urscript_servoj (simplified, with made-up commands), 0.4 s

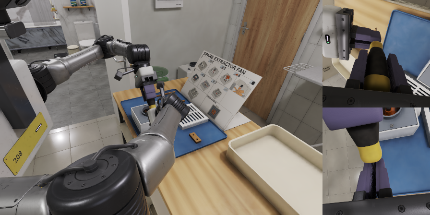R joints 105 16 -109 91 -36 45 120, 489 95 182, -24 67 -70, 94 34 0, 5. L joints 98 58 -85 121 106 -57 -98, 468 151 243, 21 -63 -75, -26 70 -66, 29. Torso joints 380. Base. Camera 456 -429 598, 8 82 -57, 100 -10 1
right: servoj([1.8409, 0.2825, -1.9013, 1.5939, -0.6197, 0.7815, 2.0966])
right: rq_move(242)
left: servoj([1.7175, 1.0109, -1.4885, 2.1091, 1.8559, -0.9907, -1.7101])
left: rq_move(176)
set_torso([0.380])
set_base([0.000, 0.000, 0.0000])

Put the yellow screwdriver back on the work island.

right: servoj([1.8409, 0.2832, -1.8998, 1.5938, -0.6198, 0.7832, 2.0935])
right: rq_move(255)
left: servoj([1.7180, 1.0123, -1.4873, 2.1076, 1.8591, -0.9930, -1.7131])
left: rq_move(103)
